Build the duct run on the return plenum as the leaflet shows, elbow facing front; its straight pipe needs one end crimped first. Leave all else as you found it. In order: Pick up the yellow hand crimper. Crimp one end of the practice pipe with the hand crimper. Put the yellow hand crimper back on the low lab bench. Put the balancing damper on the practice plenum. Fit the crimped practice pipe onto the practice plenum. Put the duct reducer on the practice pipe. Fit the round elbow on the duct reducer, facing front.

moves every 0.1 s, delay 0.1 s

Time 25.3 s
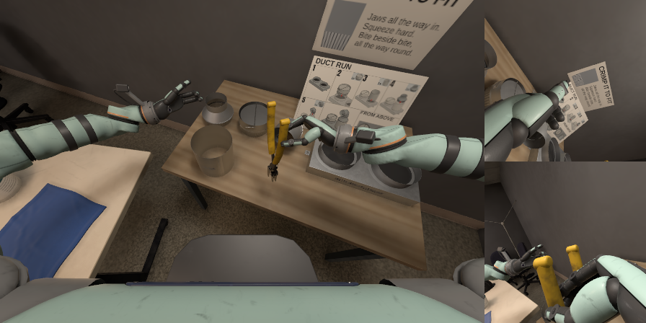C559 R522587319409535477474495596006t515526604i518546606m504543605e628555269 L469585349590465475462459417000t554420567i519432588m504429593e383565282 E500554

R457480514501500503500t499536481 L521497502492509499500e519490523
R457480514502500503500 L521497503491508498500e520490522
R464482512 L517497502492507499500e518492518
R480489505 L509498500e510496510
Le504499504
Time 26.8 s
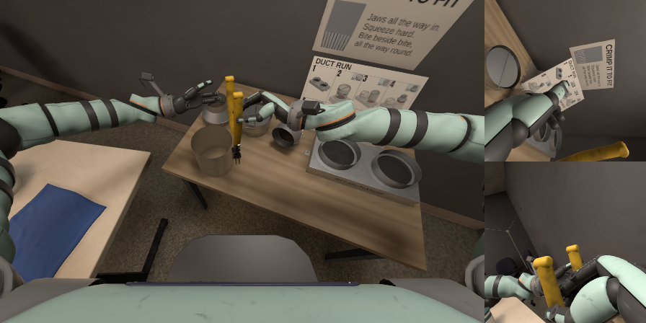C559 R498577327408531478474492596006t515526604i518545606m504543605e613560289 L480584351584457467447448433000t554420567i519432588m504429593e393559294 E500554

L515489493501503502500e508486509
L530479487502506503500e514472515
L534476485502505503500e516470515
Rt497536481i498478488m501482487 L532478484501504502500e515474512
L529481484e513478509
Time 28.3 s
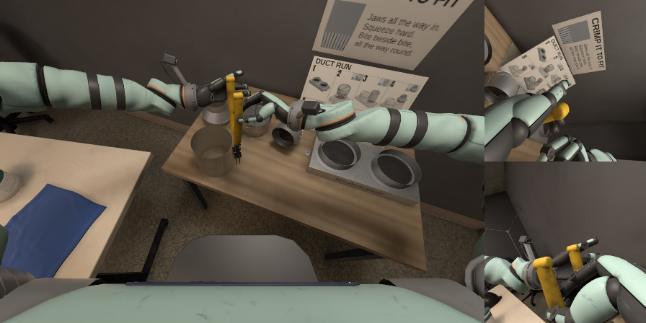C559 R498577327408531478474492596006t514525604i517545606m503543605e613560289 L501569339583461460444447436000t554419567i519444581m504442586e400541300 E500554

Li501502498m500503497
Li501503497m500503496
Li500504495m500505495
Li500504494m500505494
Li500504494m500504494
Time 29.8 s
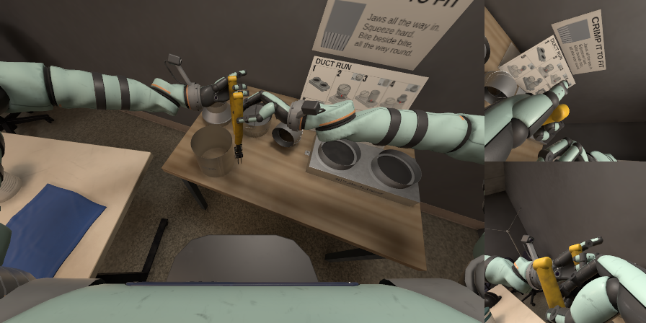C559 R498577327408531478474492596006t513525604i517545606m503542604e613560289 L503570339583461460444447436000t554420567i519459562m504456560e402542301 E500554

Li500501495m500500495
Li500501495m500500495
Li501501495
Li501500495m500499495
R500499499t497520493i499489496m501491495 Li501500495
Rt499500500i500499500m500499500 Li500500494m500499495
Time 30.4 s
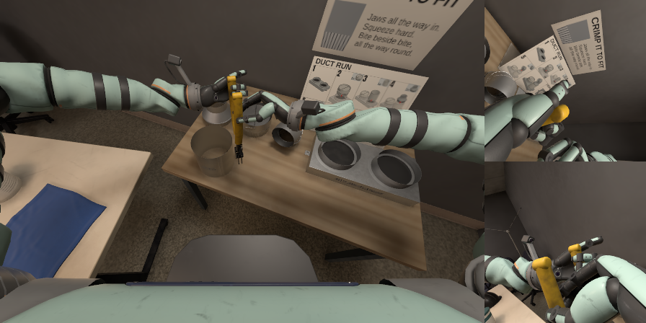C559 R498577327408531478474492596006t513525604i517545606m503543604e613560289 L503570339583461460444447436000t555420567i519462559m504457555e402542301 E500554

Rt500499500i500501500m500501500
Rt499499500i501502500m499501500 Li500500494
Rt499499499i500502499m499502499 Lm500499495
Rt499499499i500503499m499503499 Li501500494
Rt499495499i500510499m500512500
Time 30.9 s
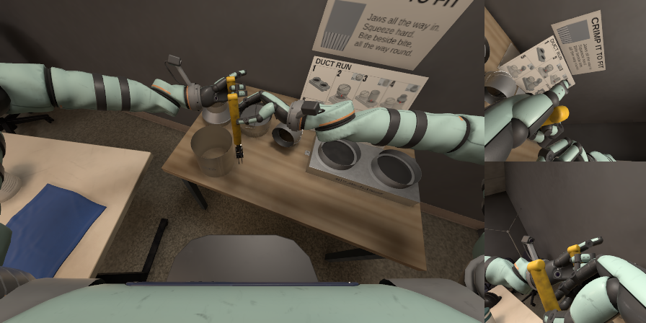C559 R498578327407531478474492596012t514522604i517548605m503545604e613561289 L503570339583461460444448436000t555420566i518464557m504458553e402542301 E500554

Rt499490500i500515500m500515501 Lm501499495
Rt499492500i500513500m500515501 Li500499494
Rt500497501
Rm500505500 Li500499494
Li501499494m500498495
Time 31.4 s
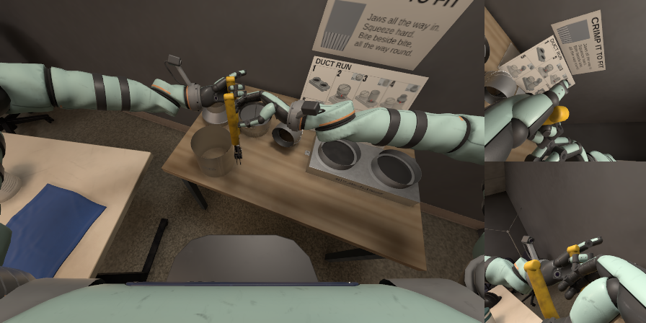C559 R498578327407531478474492596037t513514604i517563605m503562605e613560289 L503570339583461460444448436000t555420566i518465555m504459552e402542301 E500554

R507496500t500501500
R520492503 Li501499494
R529489505 Lm500498495
R532487506
R525490504
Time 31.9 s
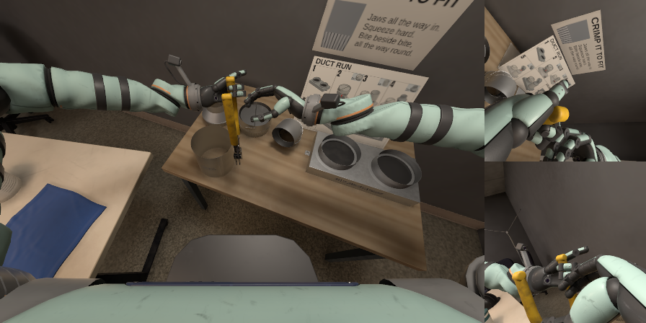C559 R507574329407531478474492596036t513515605i517564605m503564605e618555284 L503570339583461460444448436000t555420566i518467554m504460551e402542301 E500554

R511495502 Lm501498495
R501498500
Li501498495
hold
hold
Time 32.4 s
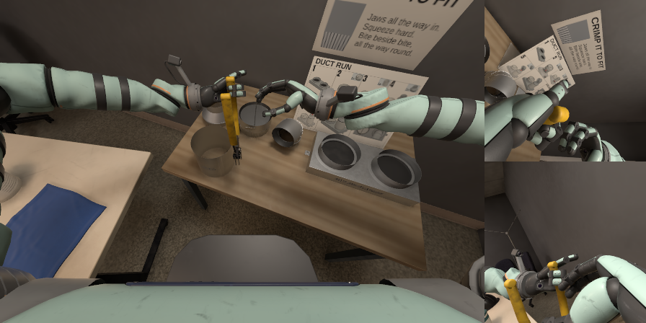C559 R512573330407531478474492596036t513515605i517564605m503564605e621549281 L503570339583461460444448436000t555420566i518467553m504460551e402542301 E500554

Lm500498495
R501499497
hold
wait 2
Rt503502500i501503501m500501501
Rt524514498i501518499m500509502
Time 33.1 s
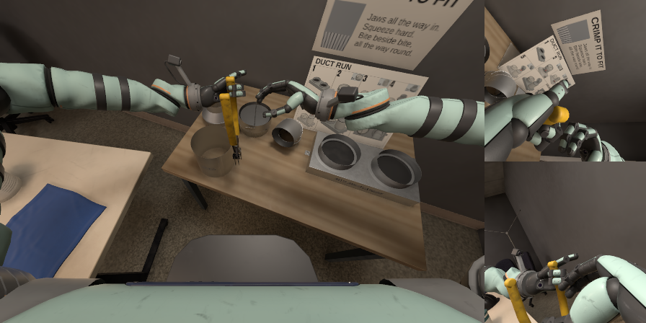C559 R512573330407531478474492596036t513515605i517564605m503564605e621549281 L503570339583461460444448436000t555420566i518467553m504460550e402542301 E500554

Rt541532488i503535493m500534500
Rt541548473i504548479m500551490
Rt518555463i504539478m501551480
Rt491547467i502519487m501532481
Rt486529479i501508493m501515488
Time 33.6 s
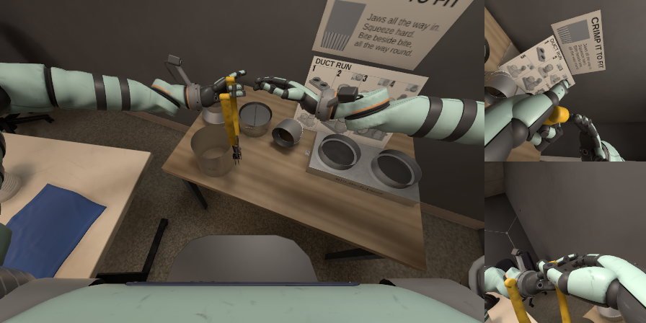C559 R512573330407531478474492596040t561559582i521612590m503613599e621549281 L503570339583461460444448436000t555420566i518467553m504460550e402542301 E500554

Rt494510491i500500499m500504496
R499498498t498502499i499487508m500493505
Rt502497503i498466511m500472513
Rt503496503i498457504m500454509
Rt501496504i498465496m500456501
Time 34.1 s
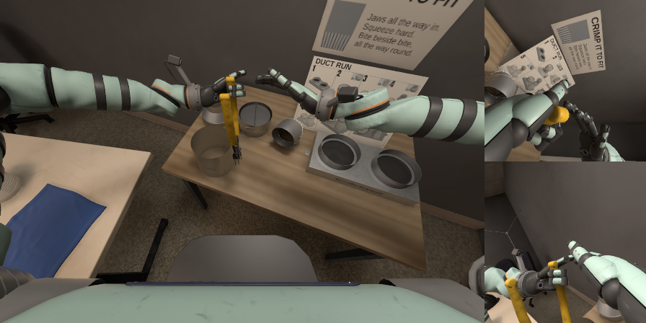C559 R512573330407531478474492596012t550586563i521603593m504617595e621549281 L503570339583461460444448436000t555420566i518467553m504460550e402542301 E500554

Rt503496503i499483495
Ri500493496
Rm500495497
hold
R503498497506498498500 L500498499500499501500
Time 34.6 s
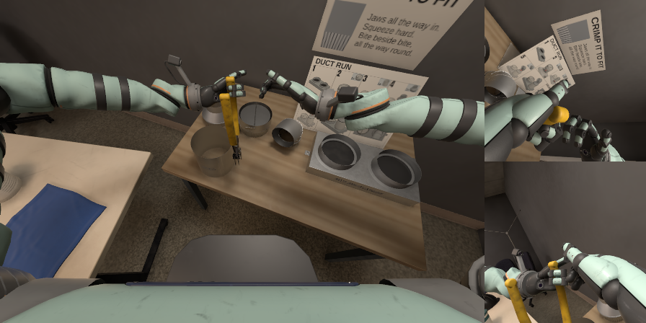C559 R512573330407531478474492596000t553581567i520568588m504573595e621549281 L503570339583461460444448436000t555420566i518467553m504460550e402542301 E500554

R507497494518495494500t501500500 L500497499502496503500
R510496491527492491500 L500497500503494503500
R511496490529491490500 L501496500504494503500
R510496490529491491500 L501496500504494503500
R509496491528492491500 L501497500503494503500
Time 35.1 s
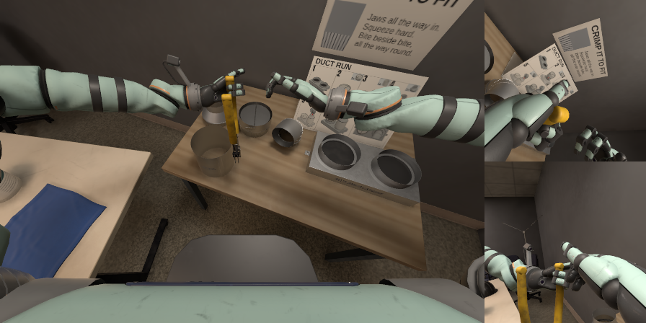C559 R516573327414548482462464585000t554580567i520568588m504571594e623547277 L503570340587465464451449430000t555420566i518467553m504461550e400543300 E500554

R507497492528492491500 L501498500503494503500
R505497492529491492500 L500497500503493503500
R503497492529492492500 L500497500503493503500
R501497492529492492500 L501497500504494503500
R499498492529492493500 L501496500504494503500
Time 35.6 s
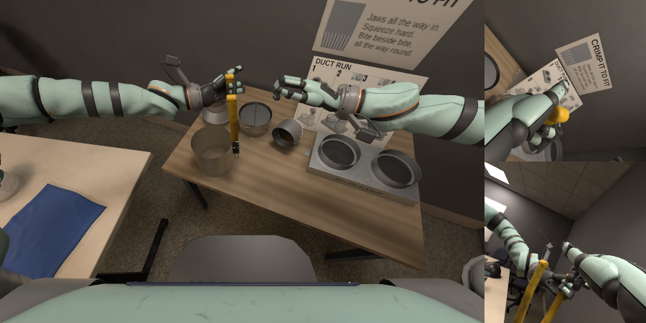C559 R521572324425566502443434548000t554581567i520568588m504571594e626548272 L504570341592472473462452421000t555420566i518467553m504461550e396547298 E500554

R497498493529492493500 L501497500503494503500
R494498494530493493500 L500497499502495502500
R492499495530493494500
R490499496530493494500
R488499496529493495500 L500498499
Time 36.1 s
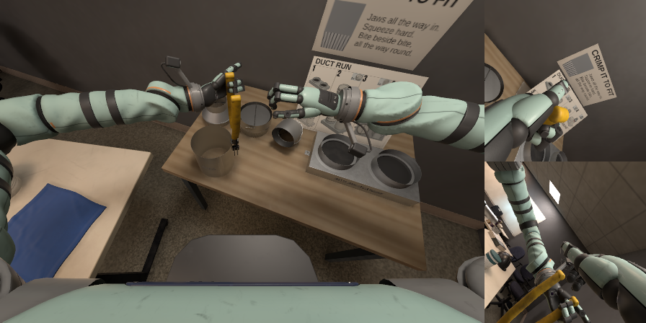C559 R519572322432566531430429498000t554581567i520568588m504571594e626552272 L504569342595477480471455416000t555420566i518467553m504461550e393556295 E500554

R486499497530494495500
R485500497530494495500
R483500498530494496500
R482500499530494496500
R481501499530494496500
